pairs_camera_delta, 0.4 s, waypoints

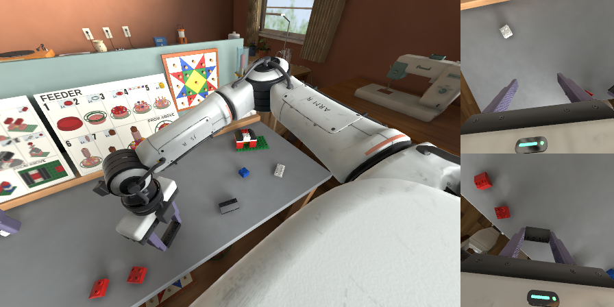R -169 218 439, 0 73 69, 31 -65 69, 63. L -520 177 320, 0 72 69, 86 -35 37, 106. Base. Head -37 44. Camera 514, 0 -72 -69

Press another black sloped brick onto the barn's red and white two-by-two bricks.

R: position x=+54 y=-90 z=+56 rotation rx=+0.0 ry=-4.2 rz=-4.5 grip=-10 | L: position x=+0 y=+0 z=+0 rotation rx=-0.1 ry=+0.0 rz=+0.0 | base forward=+0 left=+0 turn_left=+0.0
